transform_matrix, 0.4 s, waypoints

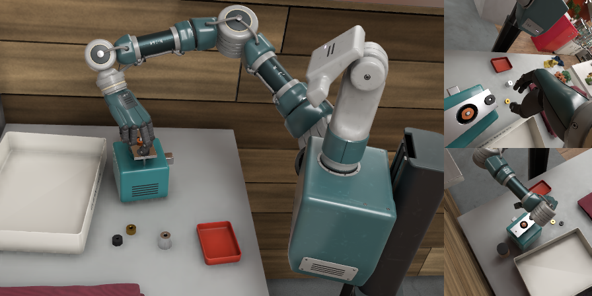R 497 -163 215, -2 1 -100, -86 52 2, 30, tips 15 24 124, 24 69 125, 6 70 125, -9 40 66, -21 39 59. Base. Camera 183 781 953, 9 -80 -59, -98 -19 11
matrix: -0.515 -0.857 -0.017 0.497 -0.857 0.515 0.008 -0.163 0.002 0.018 -1.000 0.215; gripper: 0.030; thumb: 0.015 0.024 0.124; index: 0.024 0.069 0.125; middle: 0.006 0.070 0.125; ring: -0.009 0.040 0.066; little: -0.021 0.039 0.059
base: 0.000 0.000 0.000

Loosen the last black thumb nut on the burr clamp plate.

matrix: -0.982 -0.190 -0.013 0.495 -0.190 0.982 0.013 -0.194 0.010 0.015 -1.000 0.215; thumb: 0.015 0.023 0.125; ring: -0.010 0.040 0.066; little: -0.021 0.039 0.060
